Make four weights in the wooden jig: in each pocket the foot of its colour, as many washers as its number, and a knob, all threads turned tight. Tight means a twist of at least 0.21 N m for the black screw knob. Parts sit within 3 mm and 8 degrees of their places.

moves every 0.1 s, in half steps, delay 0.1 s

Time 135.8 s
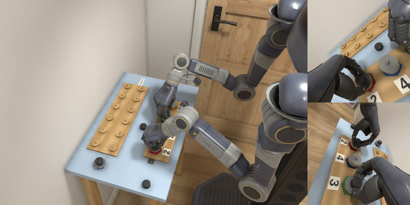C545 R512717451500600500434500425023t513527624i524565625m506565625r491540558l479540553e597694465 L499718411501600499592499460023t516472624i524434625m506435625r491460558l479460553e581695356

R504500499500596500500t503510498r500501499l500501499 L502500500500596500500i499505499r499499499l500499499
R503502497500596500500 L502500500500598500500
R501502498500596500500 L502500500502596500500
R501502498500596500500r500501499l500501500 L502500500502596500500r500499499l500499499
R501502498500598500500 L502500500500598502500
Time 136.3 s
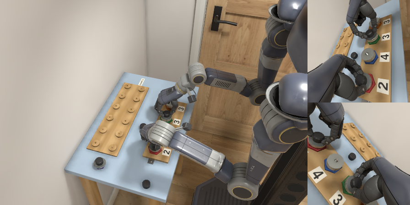C545 R512717451500600500400500506023t514528624i524565625m506566625r490541557l479541551e610695461 L499718411501600499525499403022t515472624i524434625m506435625r490459557l478459552e568694357

R501502498501602498500 L502500500500602500500
R502502500501606498500 L502500500500606500500
R502502500501606498500 L502500500502604500500
R502500500502590500500 L502500500502588500500
R502500500500574498500 L502498501500574500500
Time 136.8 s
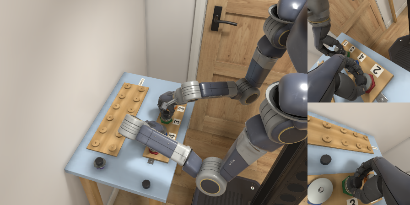C545 R512717451500600500448500586023t514527624i524565625m506566625r490542556l478542551e593693460 L499718411500600500434500425022t515472624i524434625m506435625r490458556l478458551e542686358

R502500500500568498500 L502498501500566500500
R502500500500548498500t504510498r499501499e461486472 L502500500500544500500
L502500500500518500500
hold
hold
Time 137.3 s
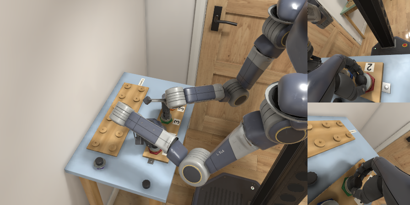C545 R512717451499600500495500600023t514527624i524565625m506566625r490543556l478542551e582690454 L499718411500600500406500465022t515472624i524434625m506435625r490458556l478458551e532679361

R502500500500494498500t503509498 L502498500500492500500t499492498m500504499r500499500
R502498500500480498500t501504499i499498499m500498499 L502496500500478500500t500496499i500502500m500502500e505504485
R502498500500444500500t499500500i500501500m500501500 L502496500500444500500t500501500i500499500m500499500r500501500
R504498499500412500500t499498500i500502500m500502500 L502496500500412500500t501502500i500498500m500499500r500501500
R504498499500398500500t499497500i500503500m500504500 L504498499500396502500t501503500i500497500m500497499
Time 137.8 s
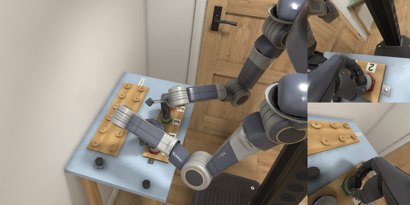C545 R512717451500600500474500597024t515527624i524566625m506566625r489543556l478542551e586691456 L499718411500600500416500446024t514473624i524434625m506434626r490457556l478458551e535681358

R504498499500394500500t500497500i500503500 L504498499500394502500t501503500i500497500
R504500499500396502500m500502500 L502498500500396500500i500498500
R502500501500398502500m500501500 L500500500500400500500m500498500r500500501l500500501
R500500502500400500500 L502500501500402500500r500500503l500502504
R500498502498404500500i500501500r500500501 L502500501500404500500r500501504l500501503
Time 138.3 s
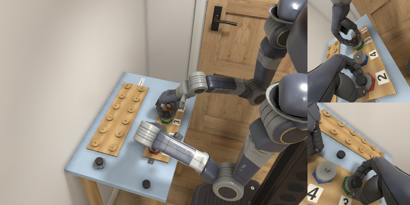C545 R512717451501600500405501532031t514523624i524570626m506570625r489543556l478542551e608695461 L499718411500600500498500400031t515477624i524430625m506431625r490458556l478458551e561693356

R500498502498402500500r500499502l500500503 L502500500500402500500r500501507l500501504
R500500502500400502500r500498506l500499504 L502500500500400500500
R500500502500402502500r500499504l501497504 L502500501500402500500r500501504l501502504
R500498500500404500500r501497504l501498505 L503500503498406500500i500499500r500500502
R500498500500406500500r501498504l500500503 L502500501498408500500r500500502l501501503
